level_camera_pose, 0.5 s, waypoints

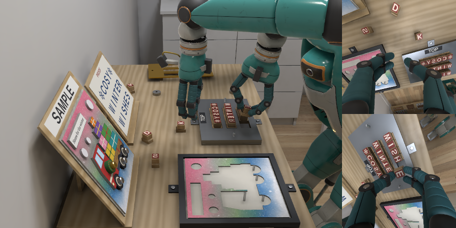R 192 486 907, -18 97 14, 90 23 -37, 15, tips 0 -16 146, 12 17 147, -12 16 146. L 46 454 831, 0 100 1, 34 -1 94, 21, tips 0 20 146, 12 -18 146, -12 -19 147. Base. Camera 1408, 0 49 87, 100 1 0
R548622477482597514590523463015t500500500i500500500m500500500 L511613458500600501534499594021t500500500i500500500m500500500 B500500500

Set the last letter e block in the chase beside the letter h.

R549627476482597514591522465012t500501500i500498499 L511613458500600501534499594020t500499500i500501500m500499500
